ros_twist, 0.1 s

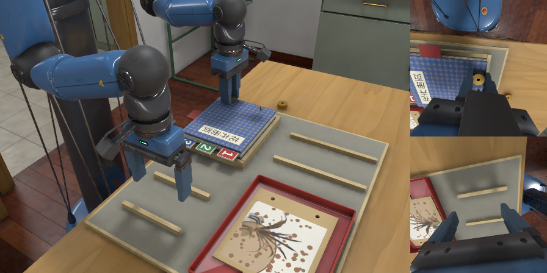R 399 -241 92, 1 0 -100, -100 -2 -1, 93. L 333 127 65, 0 0 -100, 9 100 0, 25. Base. Camera 747 -600 558, -45 66 -60, 84 54 -4

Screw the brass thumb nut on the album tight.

right_twist: {linear: {x: 0.000, y: 0.000, z: 0.000}, angular: {x: 0.00, y: 0.00, z: 0.00}}
right_gripper: {position: 0.093}
left_twist: {linear: {x: 0.000, y: 0.000, z: 0.000}, angular: {x: 0.00, y: 0.00, z: 0.00}}
left_gripper: {position: 0.037}
cmd_vel: {linear: {x: 0.000, y: 0.000}, angular: {z: 0.00}}
